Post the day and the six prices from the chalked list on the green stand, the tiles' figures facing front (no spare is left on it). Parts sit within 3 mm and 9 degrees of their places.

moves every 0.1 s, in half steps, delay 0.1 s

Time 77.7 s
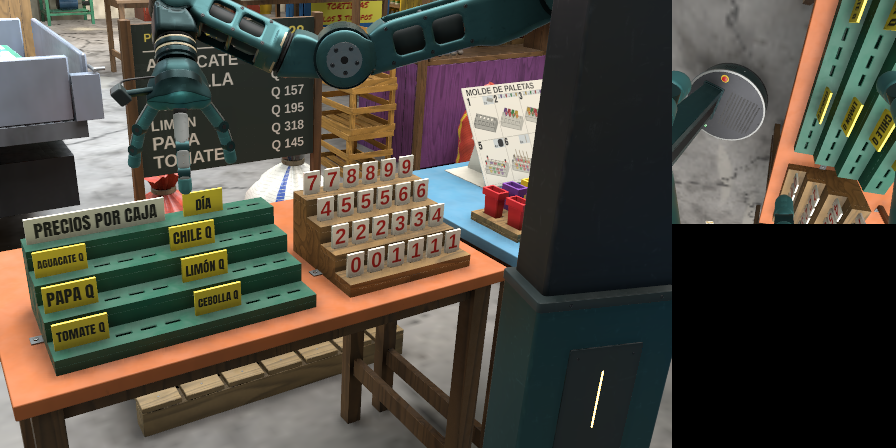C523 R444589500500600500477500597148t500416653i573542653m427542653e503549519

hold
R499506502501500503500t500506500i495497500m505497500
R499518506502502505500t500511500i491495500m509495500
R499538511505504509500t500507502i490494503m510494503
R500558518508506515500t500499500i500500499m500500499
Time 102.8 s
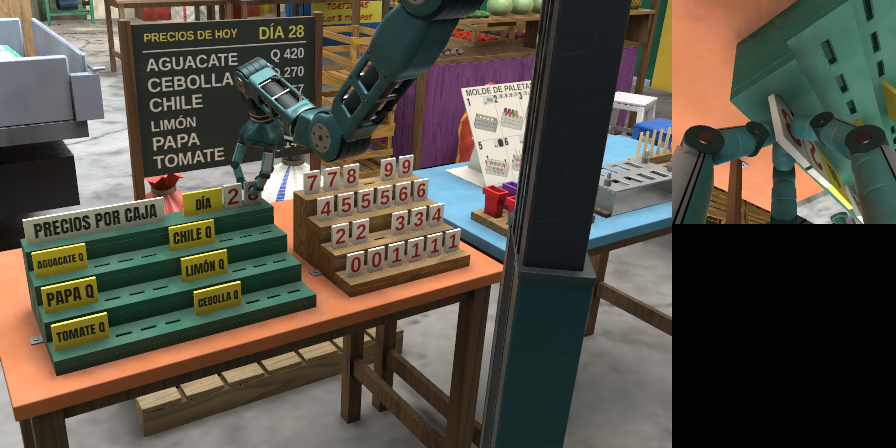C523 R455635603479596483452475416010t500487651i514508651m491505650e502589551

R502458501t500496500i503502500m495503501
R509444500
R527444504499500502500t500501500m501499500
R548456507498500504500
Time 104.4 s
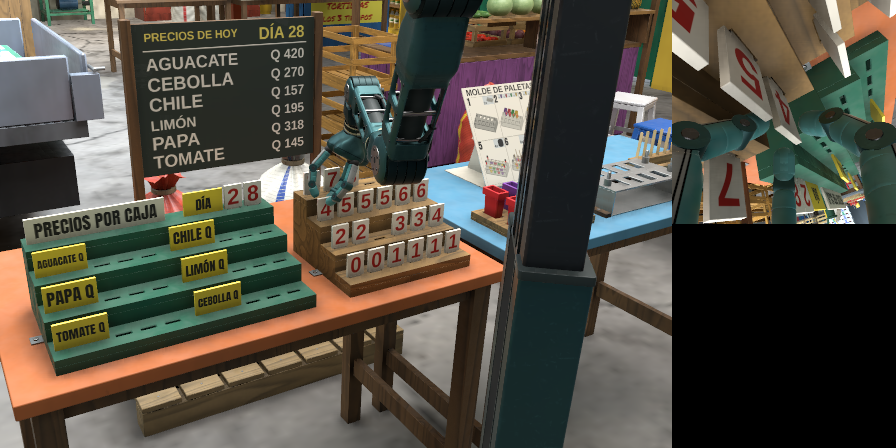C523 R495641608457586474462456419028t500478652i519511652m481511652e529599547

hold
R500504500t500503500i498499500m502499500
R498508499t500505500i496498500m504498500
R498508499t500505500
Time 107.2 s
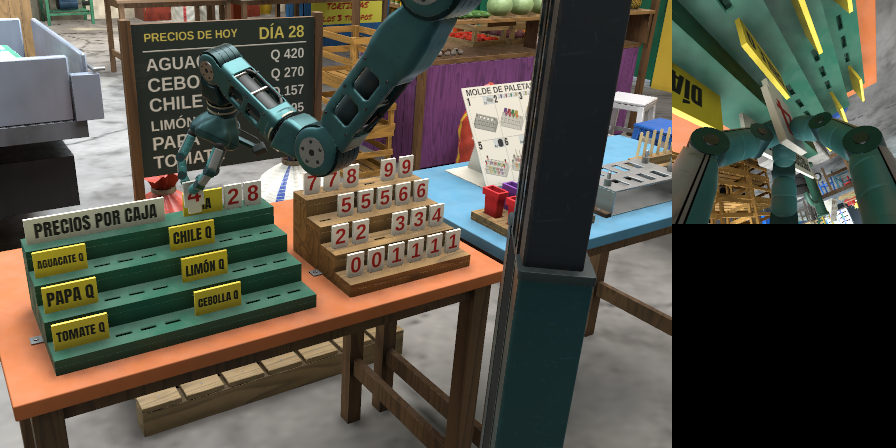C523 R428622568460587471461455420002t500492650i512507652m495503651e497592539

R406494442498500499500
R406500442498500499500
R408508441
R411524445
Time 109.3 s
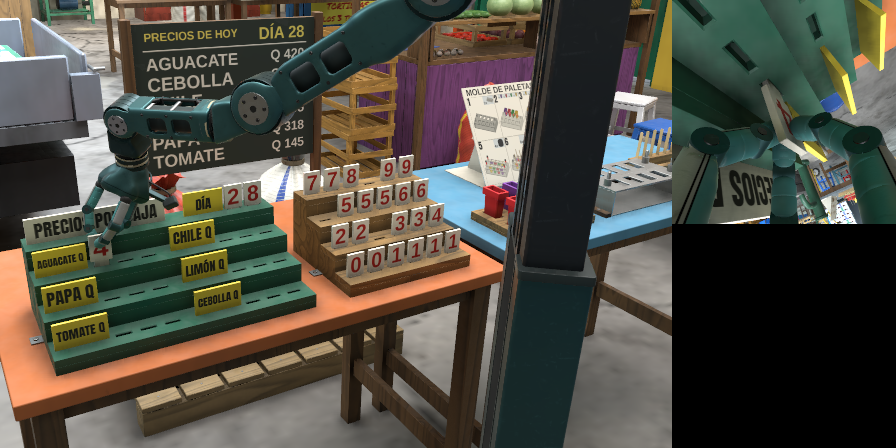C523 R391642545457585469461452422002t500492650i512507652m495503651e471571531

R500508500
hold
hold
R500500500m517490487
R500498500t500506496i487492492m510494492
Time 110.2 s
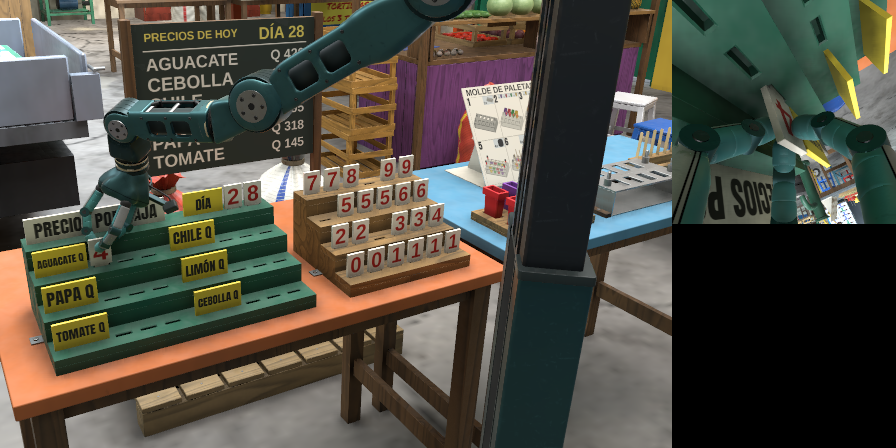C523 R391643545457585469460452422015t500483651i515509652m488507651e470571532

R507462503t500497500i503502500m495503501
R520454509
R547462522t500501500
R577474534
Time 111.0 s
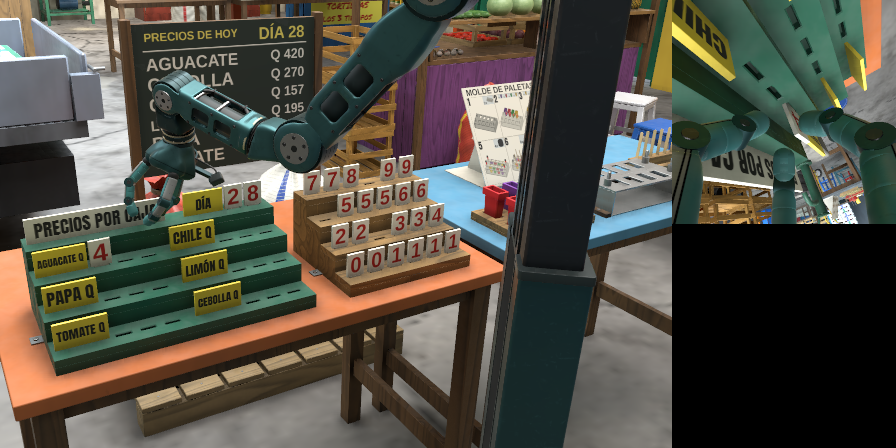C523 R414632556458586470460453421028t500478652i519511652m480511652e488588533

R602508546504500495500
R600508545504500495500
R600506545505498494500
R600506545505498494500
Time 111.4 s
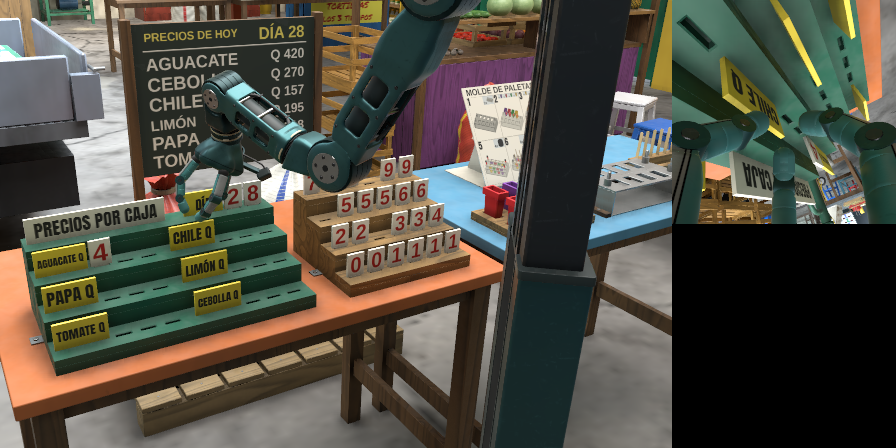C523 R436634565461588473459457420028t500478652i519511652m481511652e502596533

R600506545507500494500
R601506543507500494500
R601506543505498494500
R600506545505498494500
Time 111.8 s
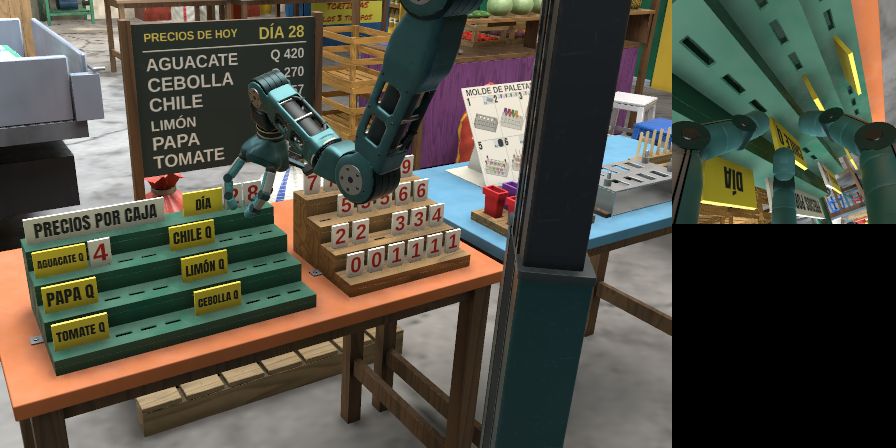C523 R458635575465591477458463417028t500478652i519511652m481511652e515601532

R600506545504500495500
R600506545504500495500
R599510544504500495500
R599516544504500495500
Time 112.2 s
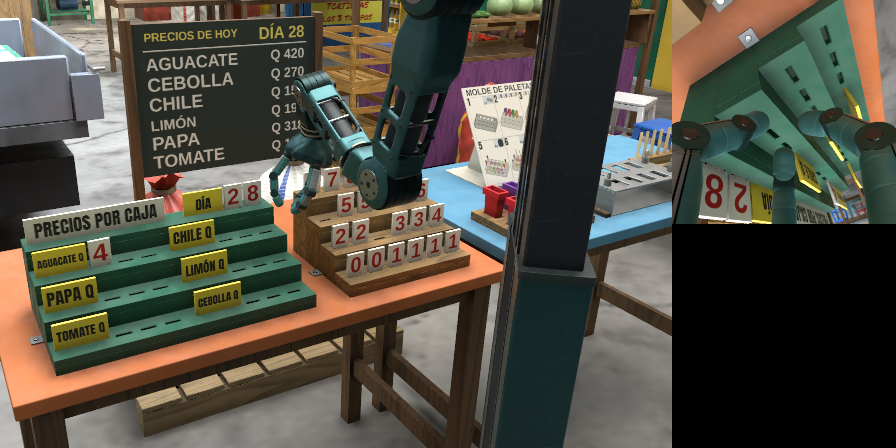C523 R481636585468592480457466416028t500478652i519511652m481511652e524603531

R595526542
R588540539
R562552527
R535558514
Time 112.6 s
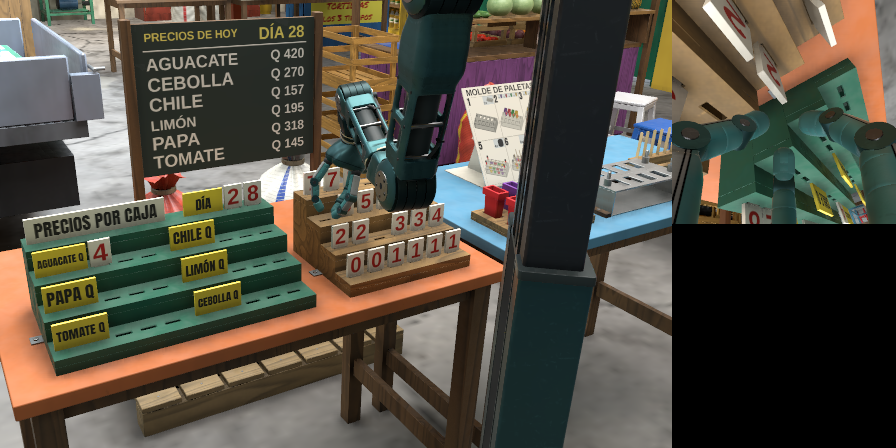C523 R500643593469593481457468416028t500478652i519511652m481511652e531604530

R513550506
R502534501503500499500
R500516500
R500506500
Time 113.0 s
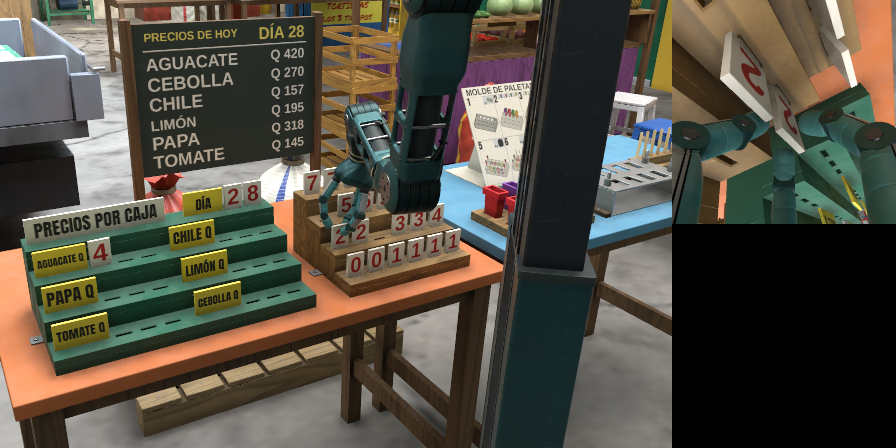C523 R503652594469593481457468415028t500478652i519511652m481511652e532605528

hold
hold
R498504499t500503500i498499500m502499500
R499508497t500505500i496498500m504498500
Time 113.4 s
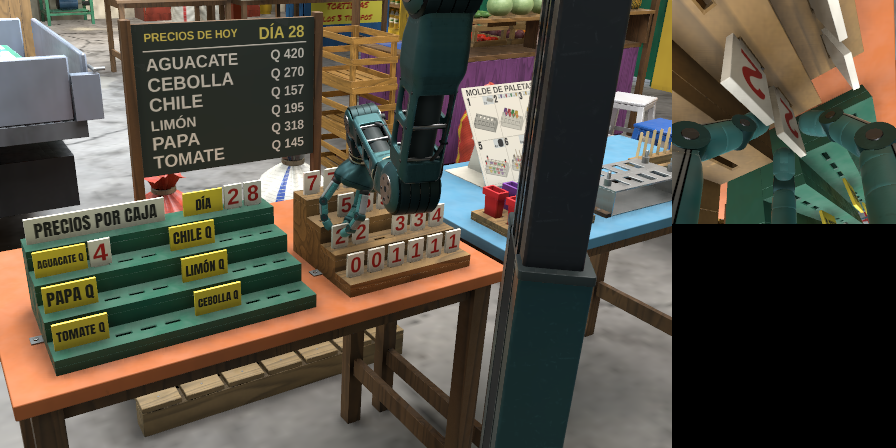C523 R503653594469593481457469415028t500478652i519511652m481511652e532605528

R501508498t500505500m504498500
Rt500505500i496498500m504497500
R500502500t500505500i496498500m504497500
Rt500505500i496498500m504497500
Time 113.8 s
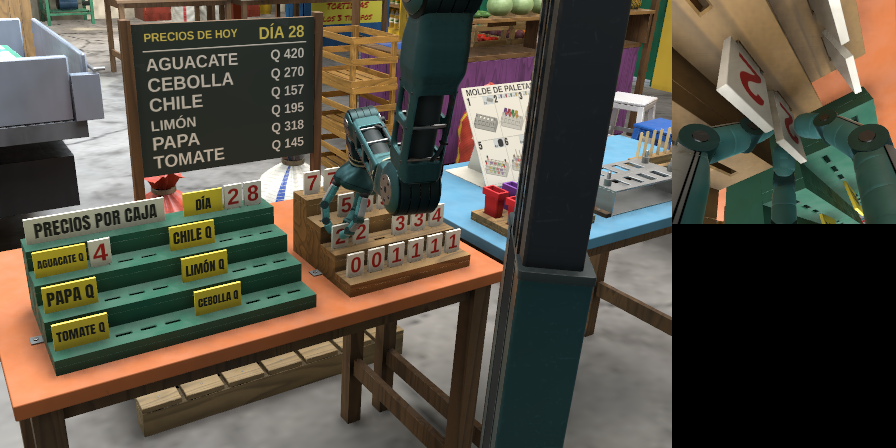C523 R503654594469593481457469415017t500484652i515509652m486508653e533605528

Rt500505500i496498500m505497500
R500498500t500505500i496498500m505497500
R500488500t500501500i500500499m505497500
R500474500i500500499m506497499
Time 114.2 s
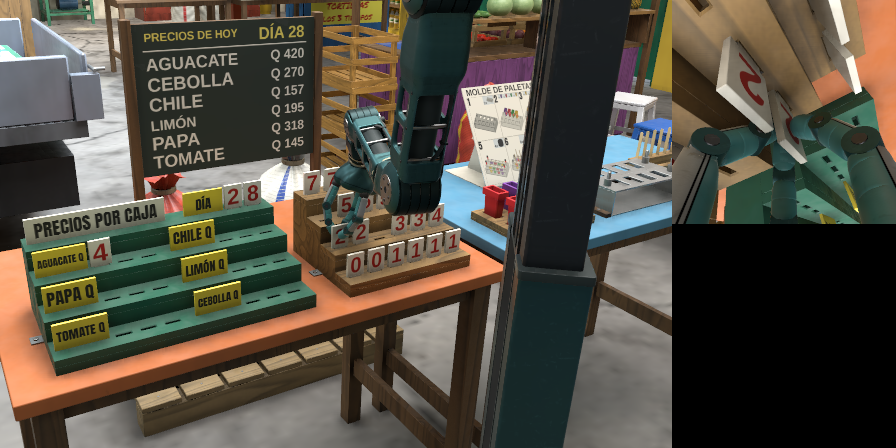C523 R503654594469593481457469415008t500490653i513507653m490506653e533605528

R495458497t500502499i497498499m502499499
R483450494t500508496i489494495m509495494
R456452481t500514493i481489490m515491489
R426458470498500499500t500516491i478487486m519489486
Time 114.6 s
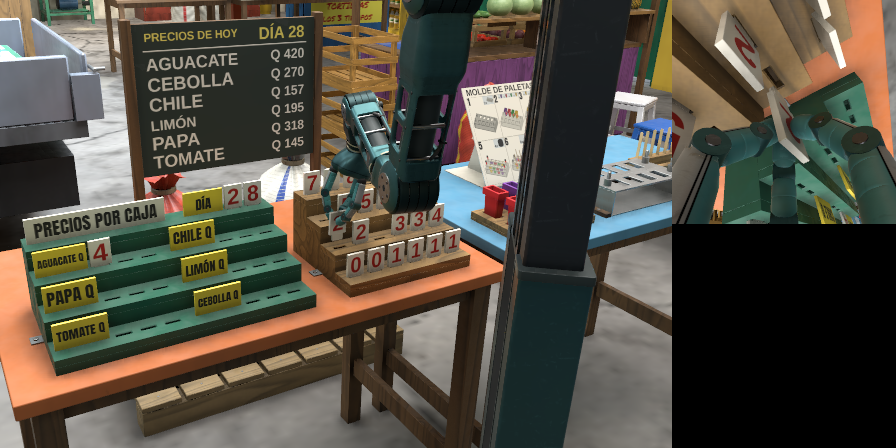C523 R501645593469593482457469415004t500492652i513507653m493504652e532605529

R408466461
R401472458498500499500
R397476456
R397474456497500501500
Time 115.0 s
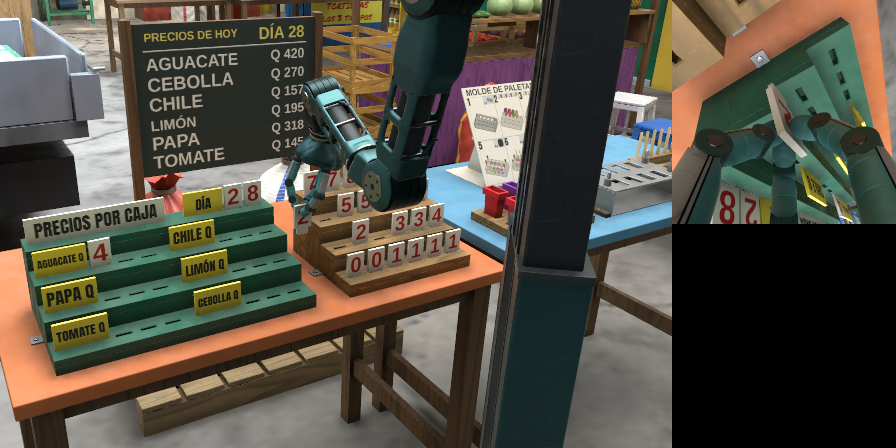C523 R481638585470594481456469416001t500493651i512507653m494503651e526604530

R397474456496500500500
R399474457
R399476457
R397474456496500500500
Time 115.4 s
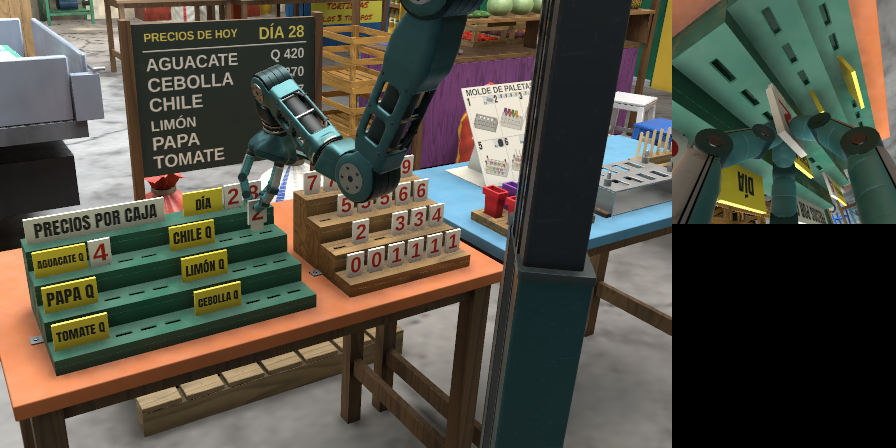C523 R458632575471593480456468416001t500493651i512507653m494503651e515601533

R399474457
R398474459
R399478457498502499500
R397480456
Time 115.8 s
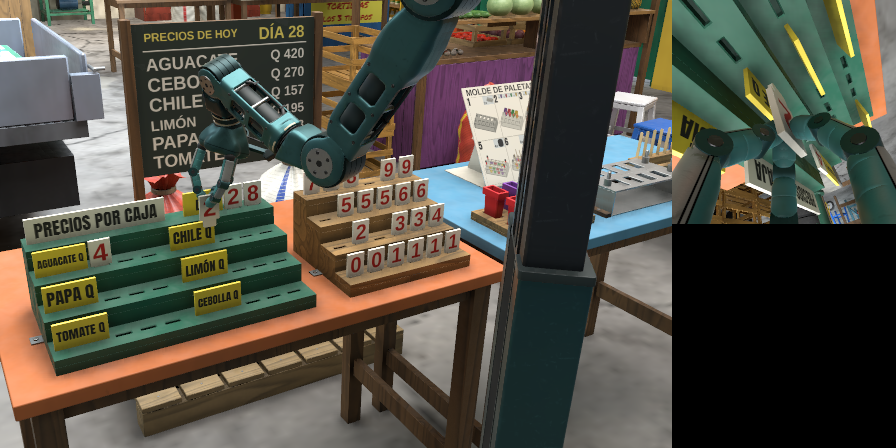C523 R436627566471593478456467417001t500493651i512507653m494503651e500595534

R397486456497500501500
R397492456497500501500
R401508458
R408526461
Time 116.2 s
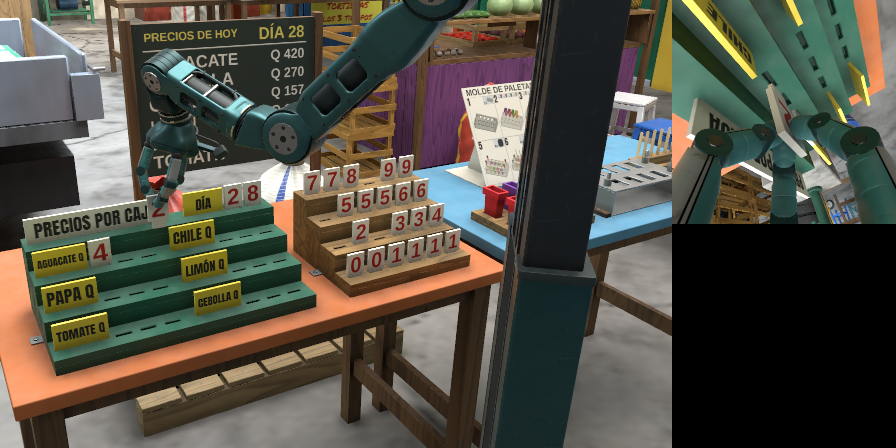C523 R413625557472593477455466418001t500493651i512507653m494503651e483584533

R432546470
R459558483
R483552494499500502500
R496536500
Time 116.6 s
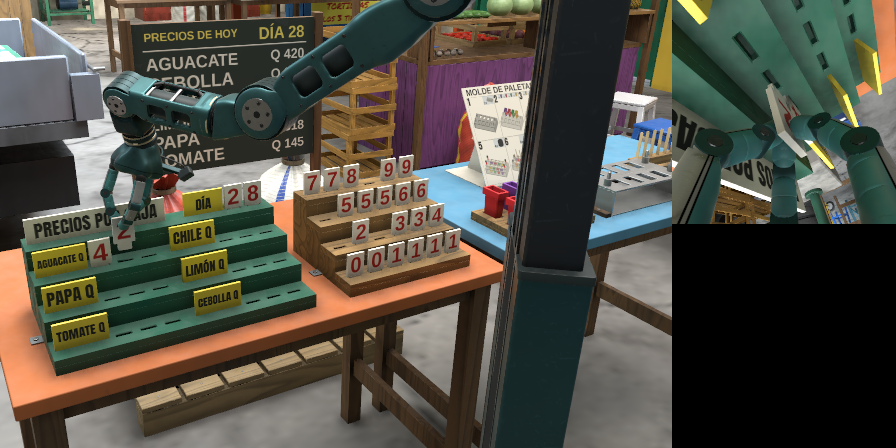C523 R400635551472593477455466418001t500493651i512507653m494503651e473574531

R502520501
hold
hold
hold
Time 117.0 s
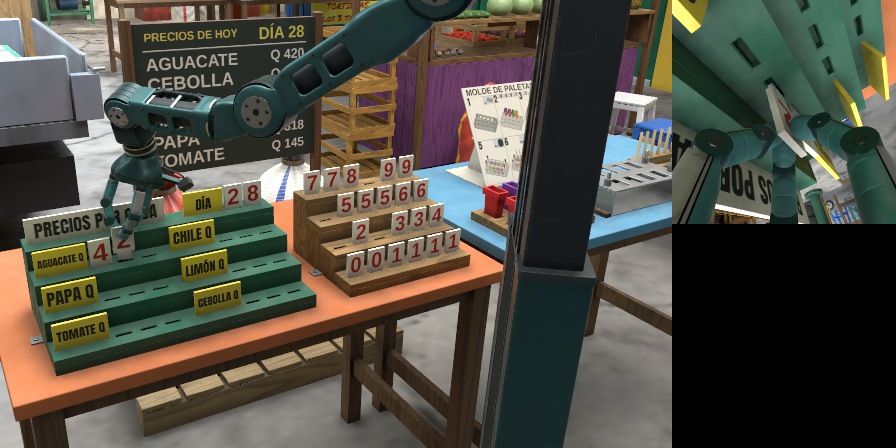C523 R400639551471593477455465418001t500493651i512507653m494503651e472573532

R501504503502498496500
R501508503503496495500
R500512500
R501518498500498500500
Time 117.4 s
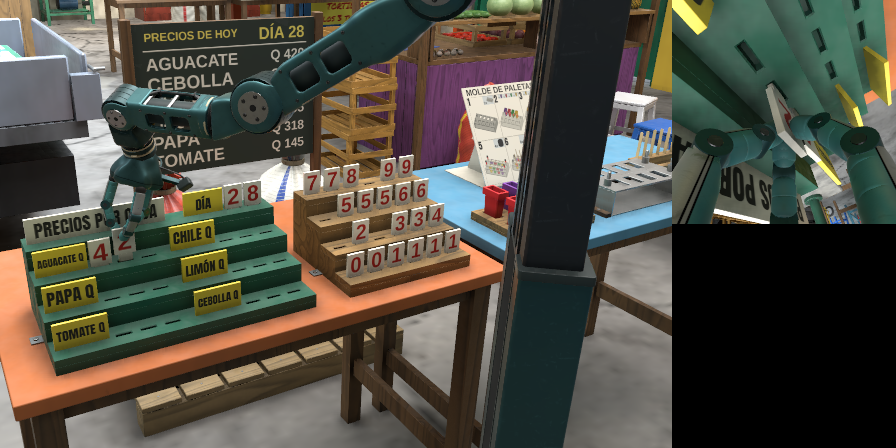C523 R400640552474594477456467417001t500493651i512507653m494503651e471571532

R500518500
R500514500
hold
R500502500
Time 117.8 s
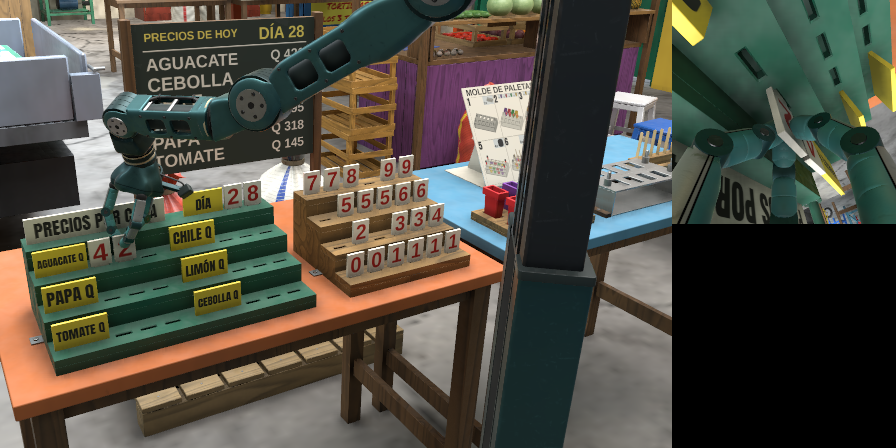C523 R400643551474594477456467416001t500493651i512507653m494503651e470570532

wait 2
Rt500511493i481489488m515491489
R500500500t500501498i491495494m504498496
Rt500489500i503501498m491505500
R500496500t500485502i507504500m487508502
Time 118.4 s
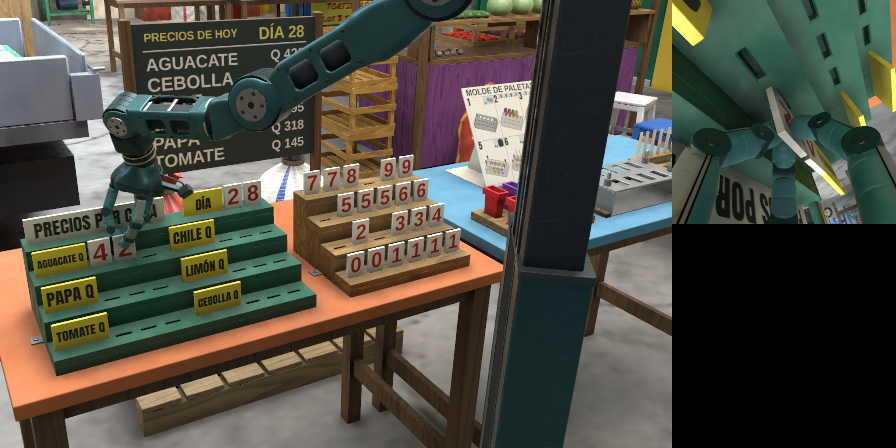C523 R400643551474594477456467416003t500492651i513507652m494504651e470570532

R500486500t500486502i507504500m486508502
R500476500t500493501i505503501
R506464501t500499500m497502500
R518456504
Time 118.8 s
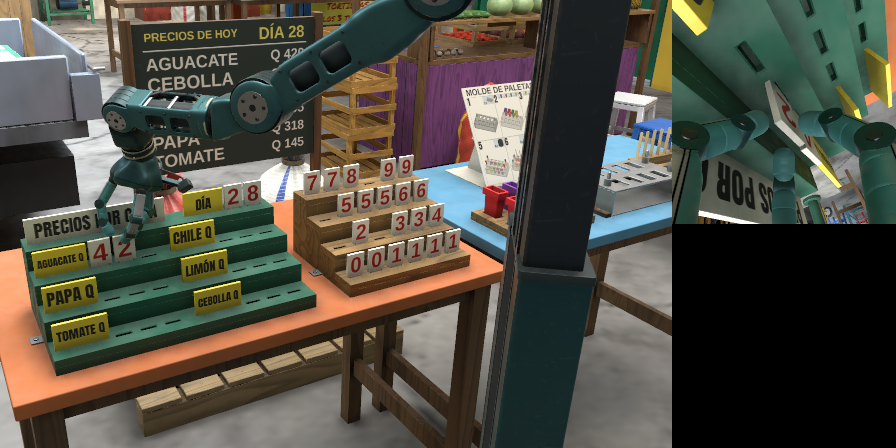C523 R400639552474594477456467416029t500477652i519511652m480512652e471571532

R545464512m501499500
R574478522
R595494525501500498500
R603506526
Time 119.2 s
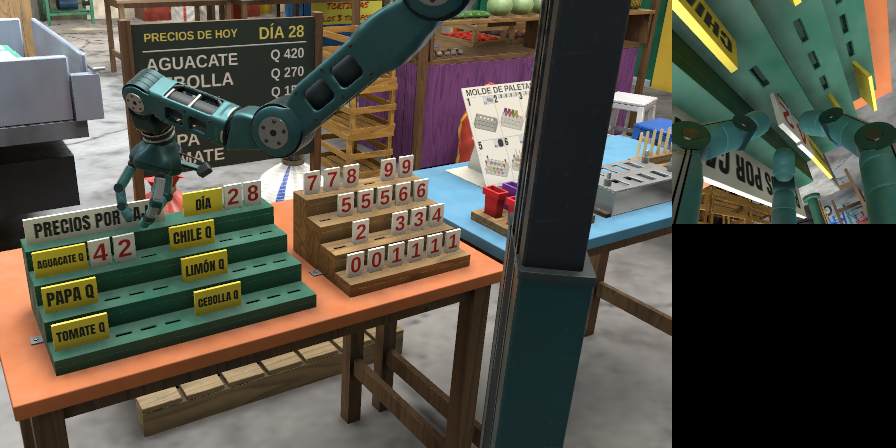C523 R412633555473594477456467416028t500478652i519511652m481511652e479581532

R604514529503500499500
R604514529504500497500
R604514527
R604514527504500497500
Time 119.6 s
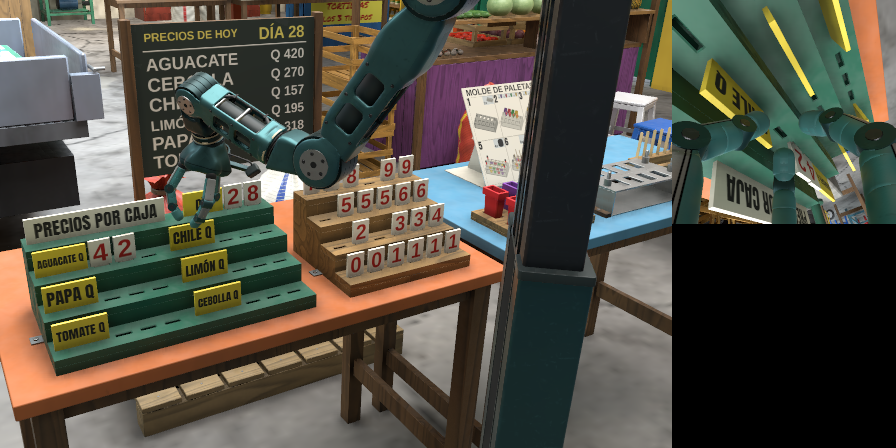C523 R434635560474594479456469416028t500478652i519511652m481511652e496594531

R602514528504500497500
R604514529504500497500
R604514529504500497500
R603514526504500495500
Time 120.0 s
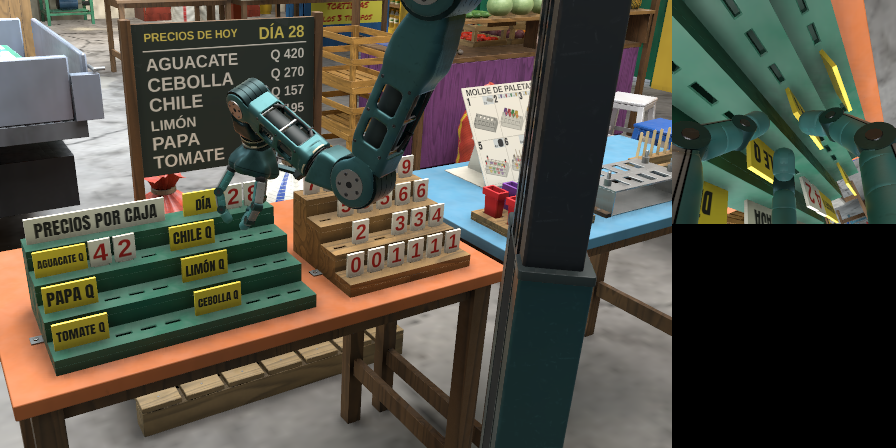C523 R457638566475595482455472415028t500478652i519511652m481511652e513601528

R603514526504500495500
R603514526504500497500
R602516528505500498500
R600518527
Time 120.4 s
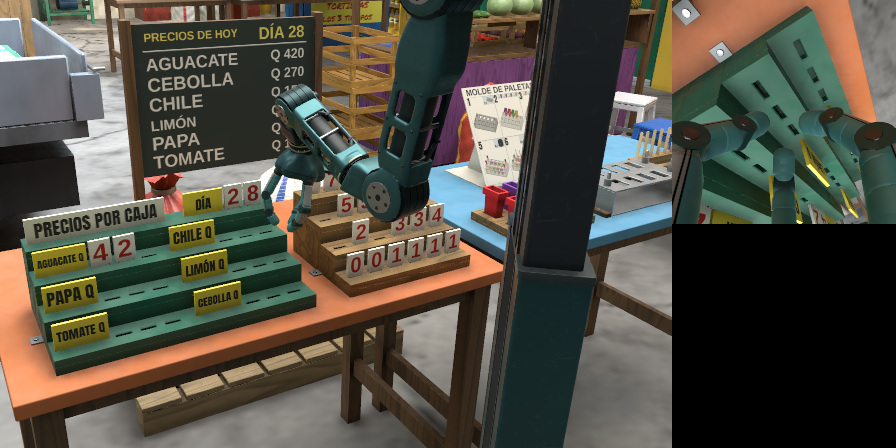C523 R479641572477596484455475414028t500478652i519511652m481511652e526605523

R600524527
R598532526503500499500
R590546525
R578556521
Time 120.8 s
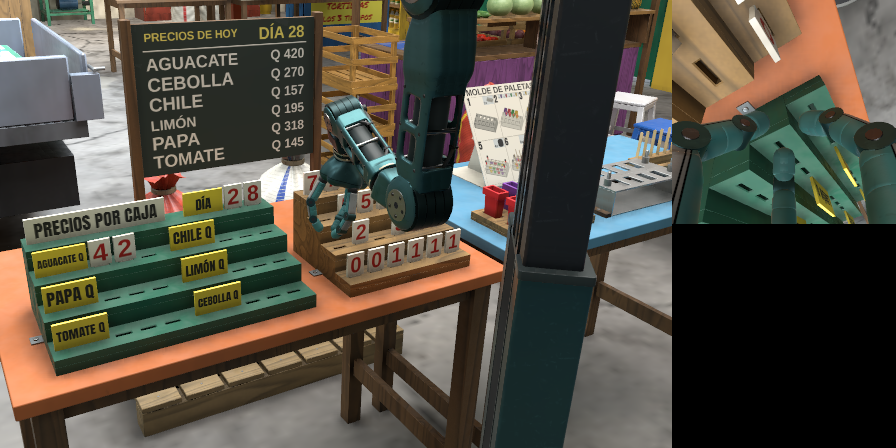C523 R501647578477596486455476414028t500478652i519511652m481511652e535607516

R556564513502502496500
R530564507
R512552503
R502532501
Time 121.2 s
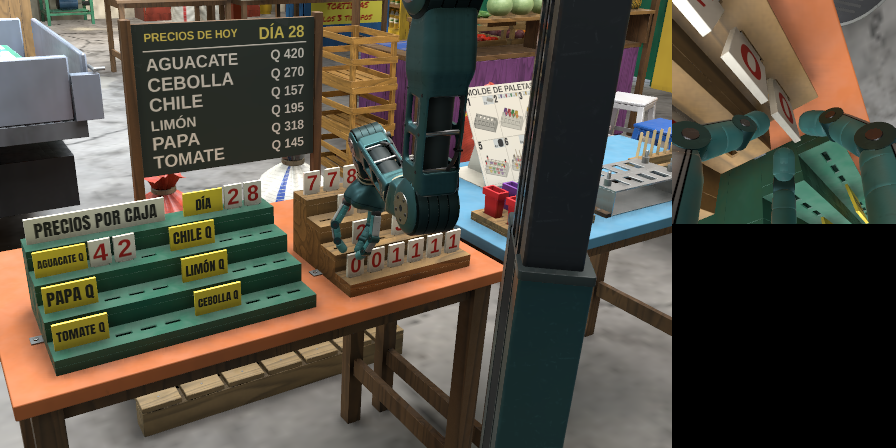C523 R511660580478597486454477414028t500478652i519511652m481511652e538607511

R500516500
hold
hold
hold
R498504499t500505500i496498500m504498500
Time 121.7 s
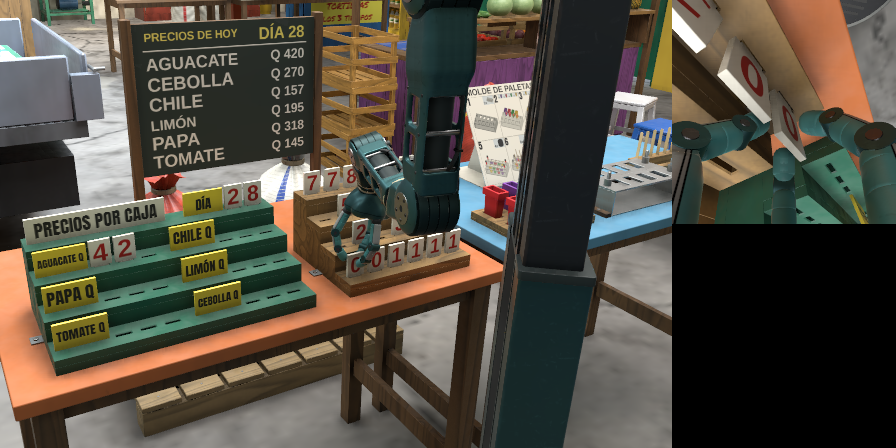C523 R512663580478597487454478414028t500478652i519511652m481511652e538607511

R498508499501498503500
R500508500t500505500i496498500m504498500
R502506501t500505500i496498500m504498500
Rt500505500i496498500m504498500
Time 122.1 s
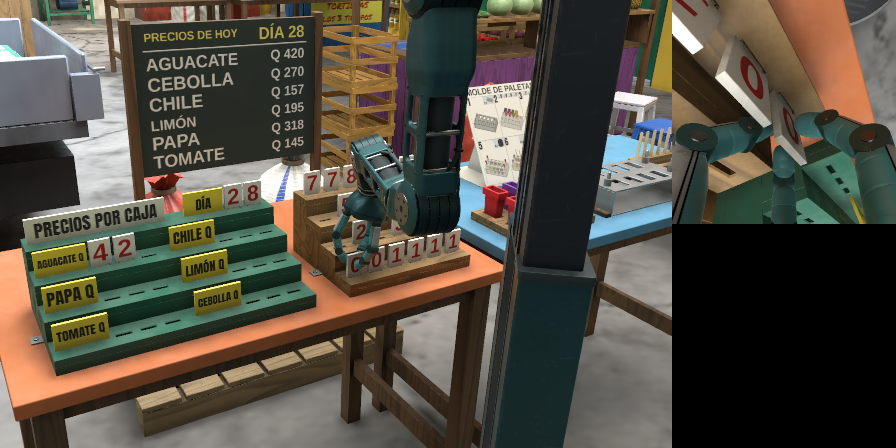C523 R511665580477596487455477414019t500483652i516509652m484509652e538607510

Rt500505500i496497500m504498500
Rt500505500i496497500m504498500
R500498500t500505500i499500500m504498500
R498488499t500499500m505497500
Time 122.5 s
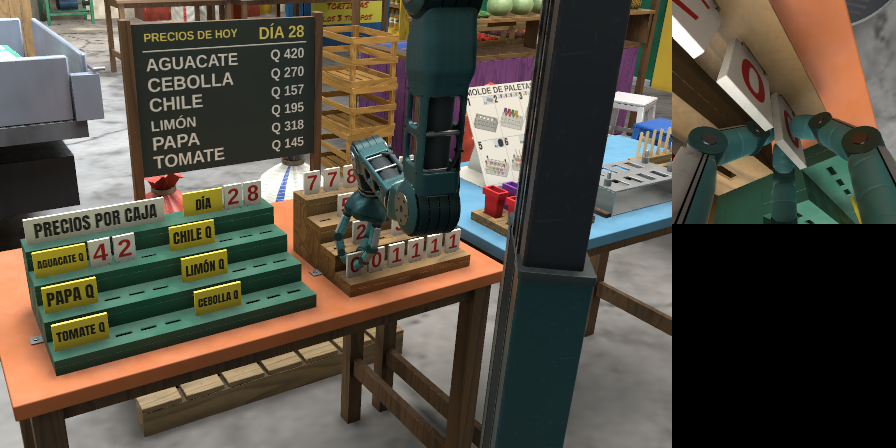C523 R512665580477596487455478414009t500489653i513507653m488507653e538607510

R498474499m505497500
R495454497m505497500
R485438495504500502500t500505498i494497497m505497497
R457432488510500507500t500511495i486492493m511493492
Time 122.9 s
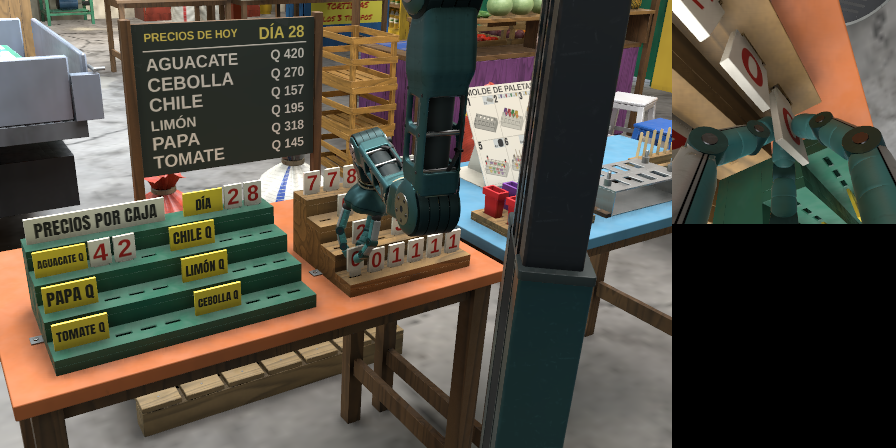C523 R511659580477597487455478414008t500488653i514508653m492504654e538607510

R428436479515500509500t500516492i479488487m517490486
R408444474518500513500t500515492i478487486m518489486
R400450473518500513500t500514492i479488486
R400456473516500512500
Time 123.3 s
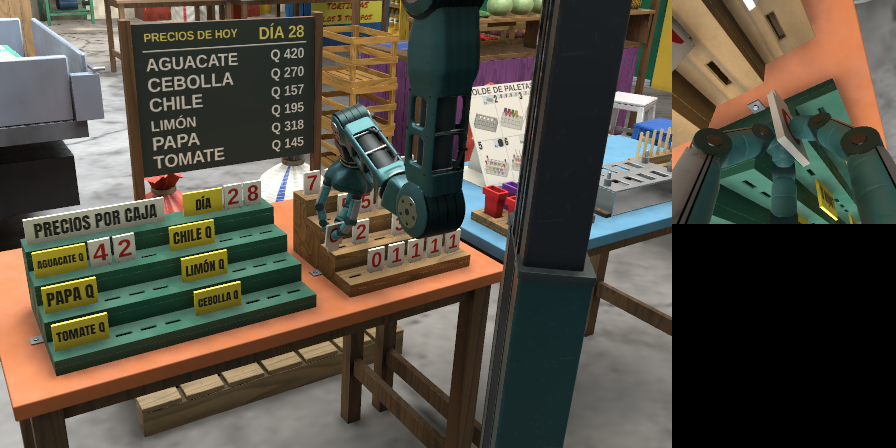C523 R497646577472596498456485412002t500493651i512507653m494503651e539607509

R399458475513500510500
R398458476509500509500
R398456476506500505500
R397458474
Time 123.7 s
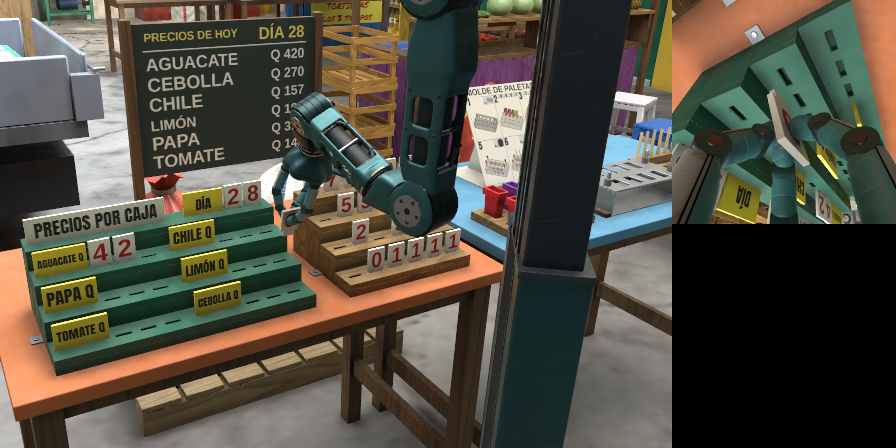C523 R475636572465593509456492410002t500493651i512507652m494503651e535607514

R395458475497500501500
R397460476494500499500
R396462477491500496500
R396466477486500493500
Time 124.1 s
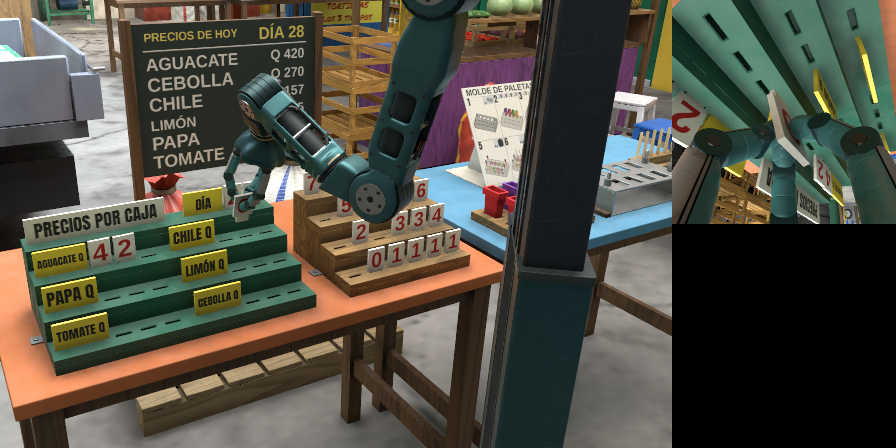C523 R453627566465593508456491411002t500493651i512507652m494503651e517604521

R391472478482500491500
R391484478479500488500
R391496478477500487500
R403518481477500487500
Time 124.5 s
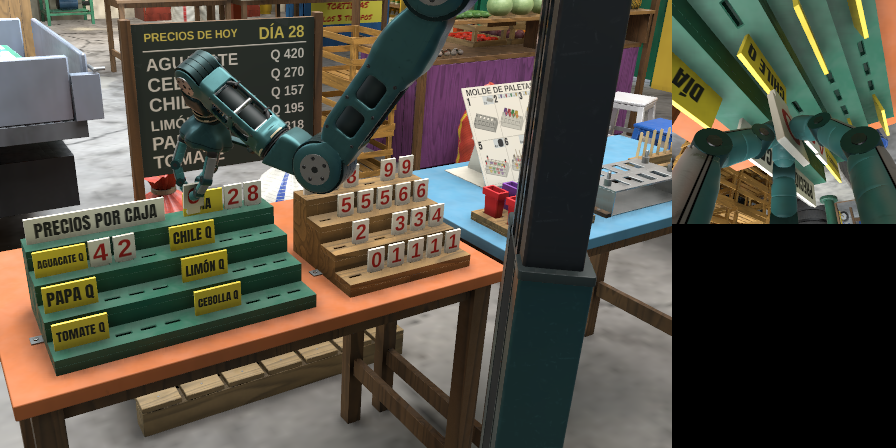C523 R429621561472596497455484412002t500493651i512507652m494503651e493593528

R417540483481500489500
R443558489486500493500
R468570494493500497500
R487564499
